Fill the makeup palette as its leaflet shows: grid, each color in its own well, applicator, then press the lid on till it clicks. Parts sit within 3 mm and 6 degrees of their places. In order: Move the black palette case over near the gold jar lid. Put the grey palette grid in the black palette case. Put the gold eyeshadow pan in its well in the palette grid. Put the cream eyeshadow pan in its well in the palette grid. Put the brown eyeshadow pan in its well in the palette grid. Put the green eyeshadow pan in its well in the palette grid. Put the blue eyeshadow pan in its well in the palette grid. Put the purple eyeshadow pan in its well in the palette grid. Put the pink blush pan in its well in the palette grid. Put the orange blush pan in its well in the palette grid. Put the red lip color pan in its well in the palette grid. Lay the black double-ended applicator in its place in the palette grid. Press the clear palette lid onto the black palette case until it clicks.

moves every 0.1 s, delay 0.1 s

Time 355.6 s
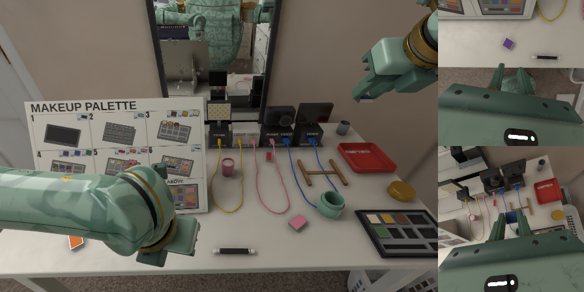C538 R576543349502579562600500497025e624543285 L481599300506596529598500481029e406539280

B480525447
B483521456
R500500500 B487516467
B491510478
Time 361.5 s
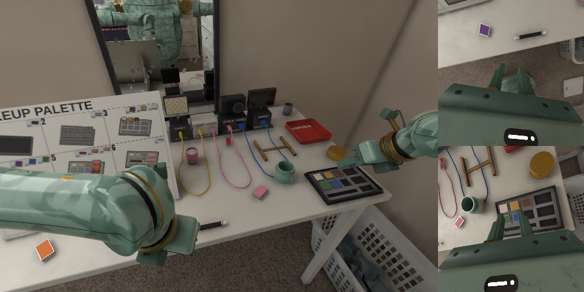C538 R590598356478583551597514520029e635541264 L481599300506596529598500481029e406539280

hold
hold
hold
R500500499
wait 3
R489500497500497499515 L489499503500498500500
R477500493500494499500 L477499507500495500500
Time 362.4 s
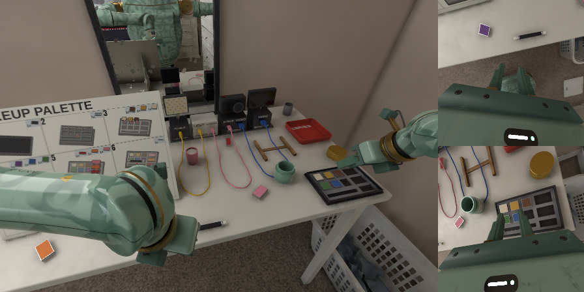C538 R590598356478583551597513521029e635541264 L480599300506596529598500481029e406539280

R461500490499491498500 L463499511500492500500
R451501487499488497500 L452498514500489500500
R444501485499486497500e488528521 L445498515500488500500
R442501484499486497500 L442498513500487500500
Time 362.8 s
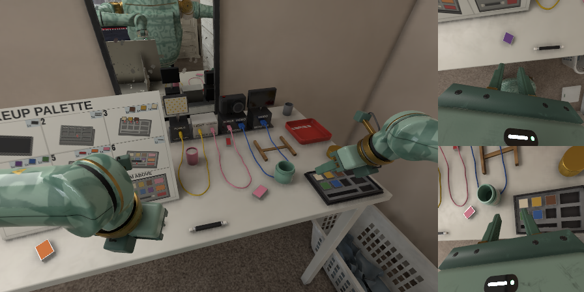C538 R572599352473584546593510535044e633548269 L463598306502596529600500494029e395539273

R441501484499485497500 L441498508500487501500
R442502484499485497500 L441498503500488501500
R442501484499485497500 L440498498500488500500
R442501484499486497500 L441498493500488500500
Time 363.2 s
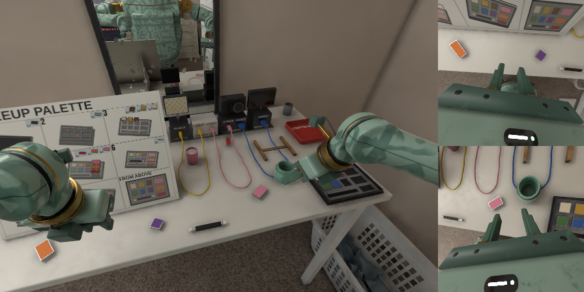C538 R547600346468587539584507554044e624561280 L438598309497596529599500512029e380540258

R441501484499486497500 L445498490500489501500
R442502484499486497500 L451498490500491501500
R443502484499486497500 L463498493500493501500
R442501484499485497500 L476498495500495501500
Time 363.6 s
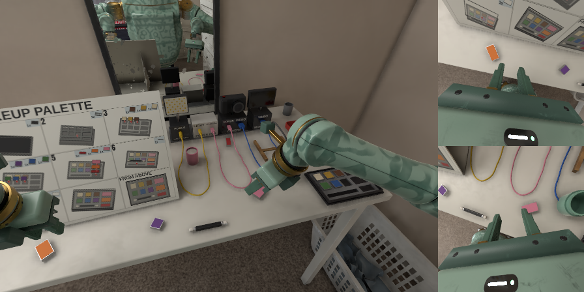C538 R522601339466589530571504570044e608571294 L416597306493596528596500527029e370540240

R443501484499485497500 L489499497
R443501484500486497500
R443501484500486497500 L500500500
R443501484499486497500
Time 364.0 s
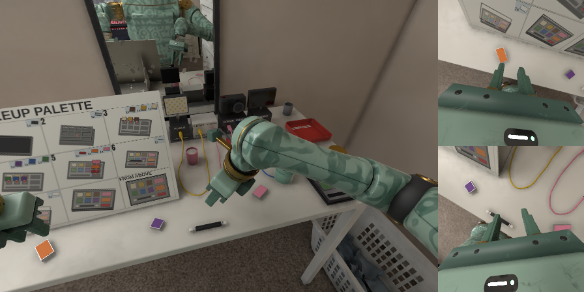C538 R497602333465591522555501584044e586574306 L411597305491596528595500530029e368540235

R443502484499486497500e444502509
R445504484499486498500e445503503
R451512485499488498500e452506497 L500499499
R460520488500490499500
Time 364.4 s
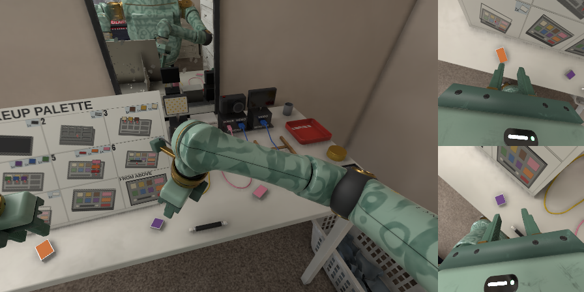C538 R472604327466593513536500593044e562574310 L411597305491596528595500530029e369540236

R474523492500494500500
R487519496
R496511499
hold
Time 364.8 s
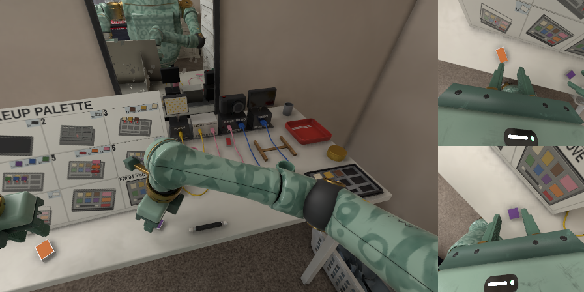C538 R462612324467594510529500596044e550578307 L411597305491596528595500530029e368540236

R501500500500500500500
hold
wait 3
R500500501
R499501502500499500500
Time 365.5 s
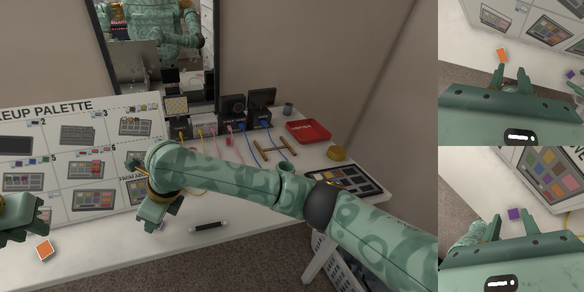C538 R462613324467594510529500596044e550579307 L411597305491596528595500530029e368540236

R498503502
R498503502500498501500
R499504502
R500504502
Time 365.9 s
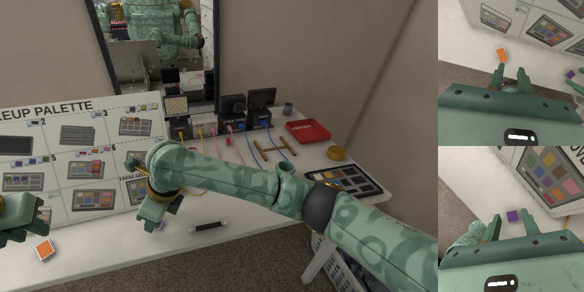C538 R462614326466594509527500596044e550579307 L411597305491596528595500530029e368540236

R500505500
R500505499
R500505499
R500505500
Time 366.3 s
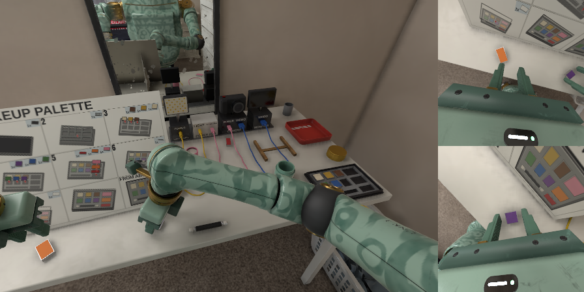C538 R462617326466594509527500596044e550580306 L411597305491596528595500530029e368540236

R500505500
R501505500
R501505499
R500505499
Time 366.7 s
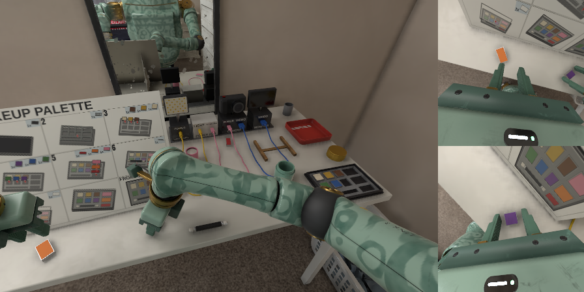C538 R462619326466594509527500596044e550582305 L411597305491596528595500530029e368540236

R500499499
hold
hold
hold
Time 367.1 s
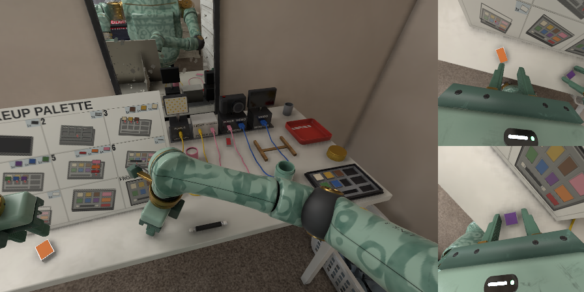C538 R462619326466594509527500596044e550582305 L411597305491596528595500530029e369540235

hold
hold
R500497499
R501495499500500499500
R501495500
